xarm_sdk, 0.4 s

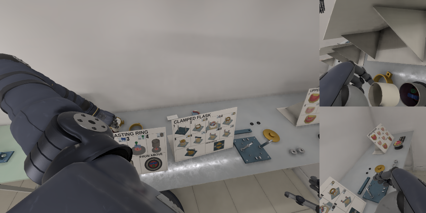R 430 -254 361, 41 73 -55, 86 -51 -2, 96, tips 15 -12 123, 21 106 124, 4 106 125, -13 107 122, -28 104 102. L 214 542 146, 36 5 -93, -15 99 -1, 29, tips 15 -16 124, 15 -75 125, 6 -45 63, -10 -43 56, -22 -41 51. Base. Head 41 49. Camera 108 51 788, 50 43 -75, 66 -75 0
right.set_servo_cartesian([429.7, -253.8, 360.9, -177.7, -56.8, 57.6])
right.set_gripper_position(850)
right.move_thumb(14.9, -12.0, 123.1)
right.move_index(21.1, 105.6, 124.2)
right.move_middle(3.9, 106.3, 125.3)
right.move_ring(-12.5, 106.7, 121.6)
right.move_little(-28.1, 104.4, 102.2)
left.set_servo_cartesian([213.6, 542.2, 146.5, -179.3, 21.4, -171.0])
left.set_gripper_position(257)
left.move_thumb(15.0, -16.2, 124.1)
left.move_index(15.1, -75.2, 125.3)
left.move_middle(6.0, -45.1, 62.9)
left.move_ring(-9.8, -42.9, 55.8)
left.move_little(-21.9, -41.3, 50.9)
base.move(0.0, 0.0, 0.0)
head.move(41.2, 48.8)

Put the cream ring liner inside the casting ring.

right.set_servo_cartesian([430.2, -253.8, 360.7, -177.7, -56.8, 57.5])
left.set_servo_cartesian([190.1, 549.7, 124.0, -180.0, 21.6, -172.7])
left.set_gripper_position(123)
left.move_thumb(15.7, -27.3, 122.9)
left.move_index(16.2, -64.3, 123.5)
left.move_middle(6.0, -44.4, 62.6)
left.move_ring(-9.9, -43.2, 55.7)
left.move_little(-21.1, -40.5, 51.5)
base.move(-0.2, 0.0, 0.0)
head.move(41.1, 48.8)
